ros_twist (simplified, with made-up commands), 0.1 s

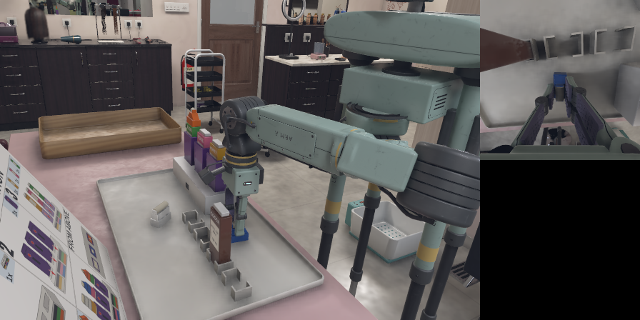R 506 -127 895, 0 0 -100, -37 -93 0, 17. Base. Camera 978 371 1343, -63 -67 -40, -74 67 5

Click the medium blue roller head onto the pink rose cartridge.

twist: {linear: {x: 0.000, y: 0.000, z: 0.047}, angular: {x: 0.00, y: 0.00, z: 0.00}}
gripper: {position: 0.008}
cmd_vel: {linear: {x: 0.000, y: 0.000}, angular: {z: 0.00}}
